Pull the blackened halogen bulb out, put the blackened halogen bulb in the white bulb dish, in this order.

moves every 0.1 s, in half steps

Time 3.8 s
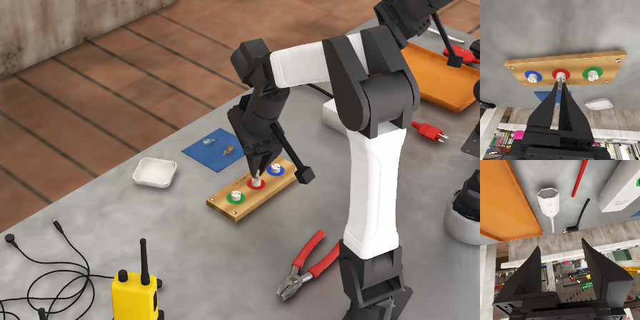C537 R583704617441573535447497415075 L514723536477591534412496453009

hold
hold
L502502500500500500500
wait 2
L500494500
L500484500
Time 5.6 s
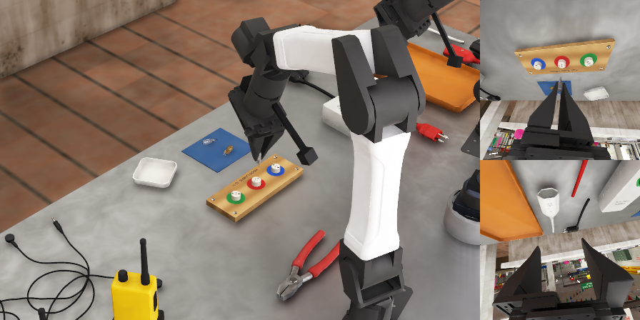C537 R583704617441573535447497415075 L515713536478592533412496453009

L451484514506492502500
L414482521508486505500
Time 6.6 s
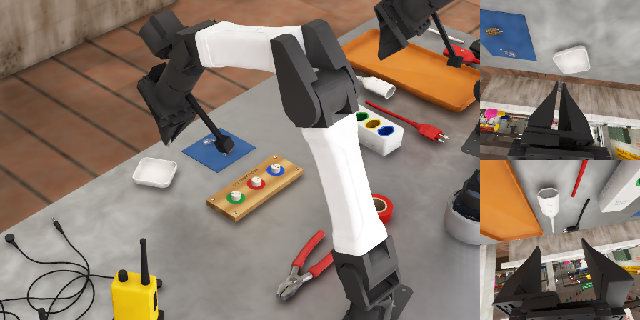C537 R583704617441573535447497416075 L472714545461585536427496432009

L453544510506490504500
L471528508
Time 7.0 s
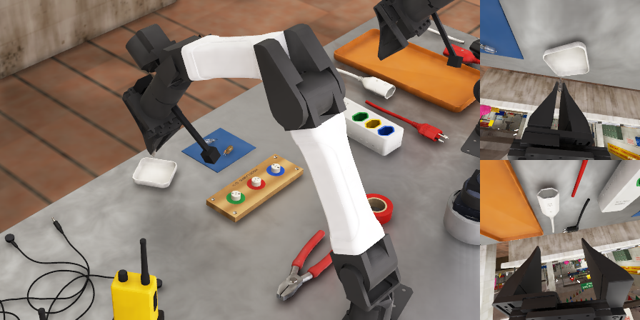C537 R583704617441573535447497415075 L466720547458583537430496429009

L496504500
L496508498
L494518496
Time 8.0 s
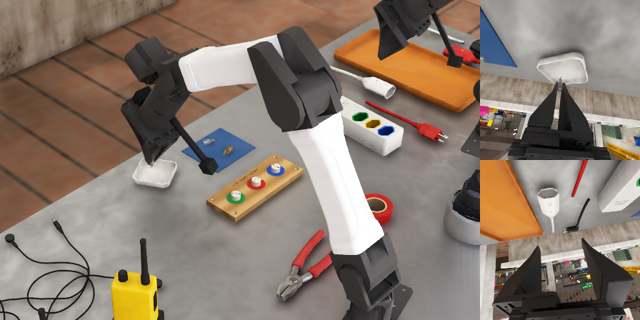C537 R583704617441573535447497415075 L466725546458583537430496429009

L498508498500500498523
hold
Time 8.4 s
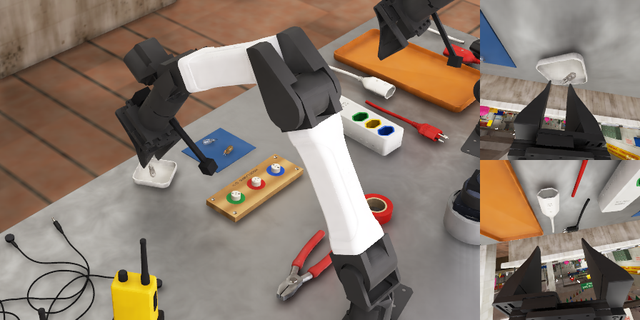C537 R583704617441573535447497415075 L466725546458583537430496429032

L500496500
L500480500
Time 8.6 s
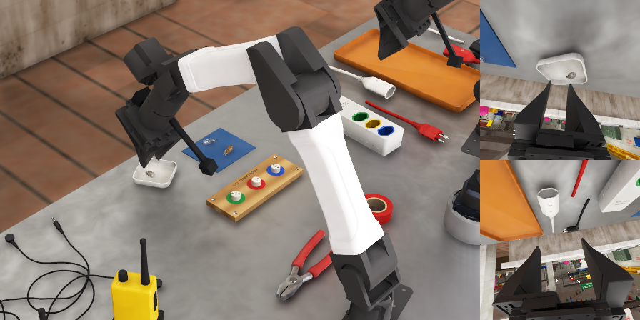C537 R583704617441573535447497415075 L466725546458583537430496429032

L502454498498500500540
L505424492500500500540
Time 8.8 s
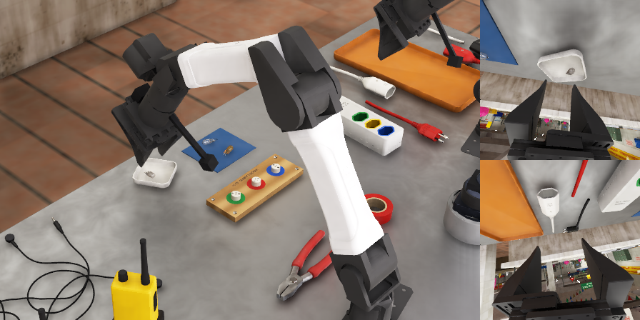C537 R583704617441573535447497415075 L466722546459584536430496429058

L511402487502500502528
L519390483502500502500
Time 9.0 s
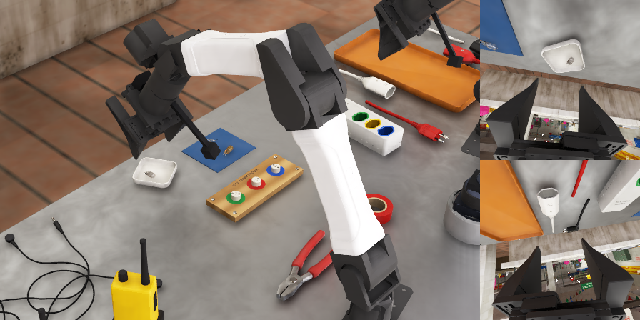C537 R583704617441573535447497416075 L467714545459583536430496429075

L520398479
L519418481
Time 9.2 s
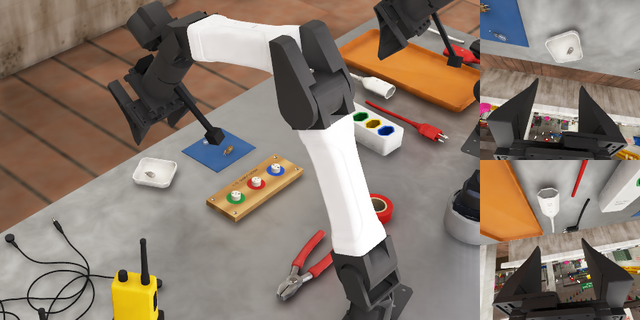C537 R583704617441573535447497415075 L469706543458583536430496429075

L513444485
hold
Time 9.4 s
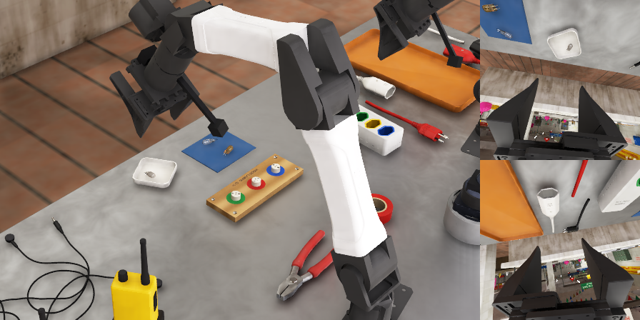C537 R583704617441573535447497415075 L470702542458583536430496429075

L504484496
hold
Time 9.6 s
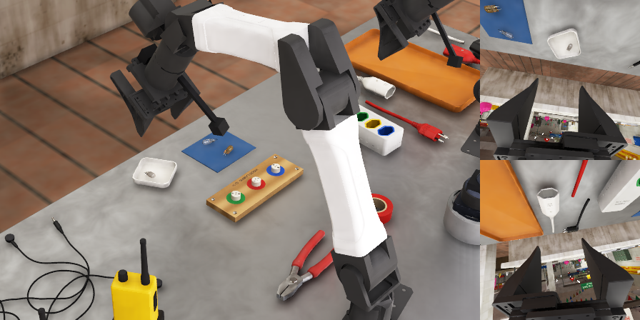C537 R583704617441573535447497415075 L470702541459584536430496429075

hold
hold
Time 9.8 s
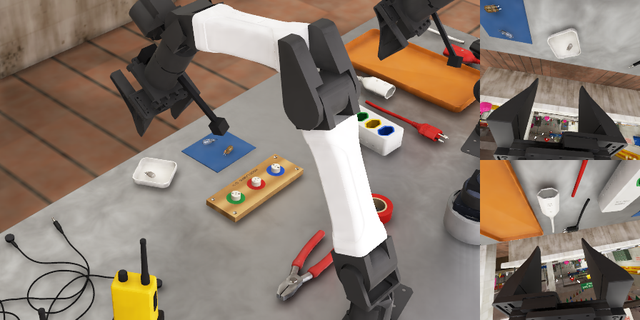C537 R583704617441573535447497415075 L470702542459583536430496429075

hold
hold
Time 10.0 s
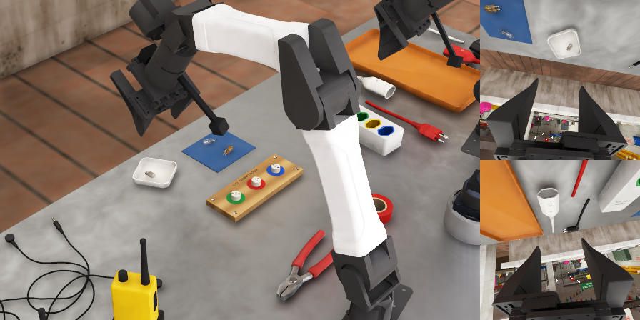C537 R583704617441573535447497415075 L470702542459584536430496429075

hold
hold
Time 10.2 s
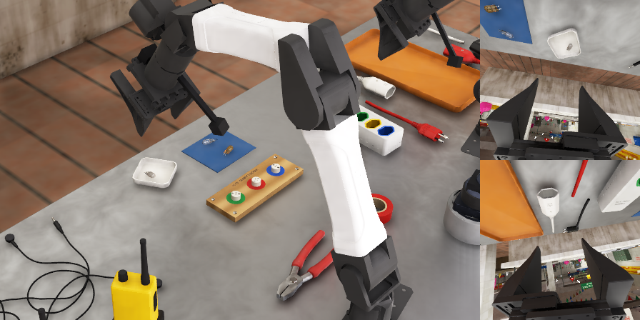C537 R583704617441573535447497415075 L470702542459584536430496429075

done
